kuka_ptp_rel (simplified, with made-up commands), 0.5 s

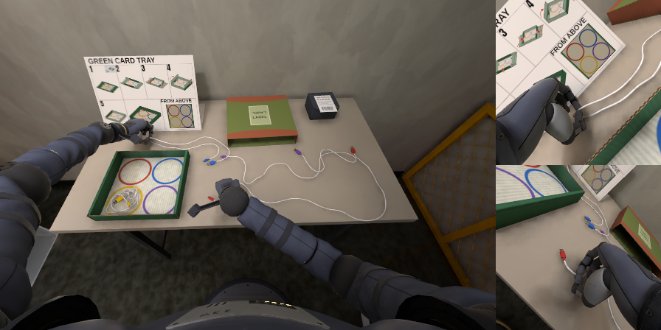R joints 18 3 -57 97 -7 -76 42, 436 79 810, 0 0 -100, 95 31 0, 0, tips 17 40 107, 19 53 108, 7 45 65, -10 42 57, -21 41 52. L joints 62 40 -88 36 138 -22 -59, 715 411 830, 22 -6 -97, -94 27 -22, 0, tips 18 -37 107, 19 -51 108, 7 -45 64, -10 -42 57, -22 -41 52. Torso joints 761. Base. Head 0 54. Camera 123 0 1462, 58 0 -81, 0 -100 0

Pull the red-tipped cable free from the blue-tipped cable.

R: PTP_REL {A1 9.00, A2 0.67, A3 -3.70, A4 -8.87, A5 20.62, A6 12.77, A7 -21.86}
L: PTP_REL {A1 -1.36, A2 -7.84, A3 6.12, A4 -16.98, A5 2.42, A6 -8.61, A7 -9.22}
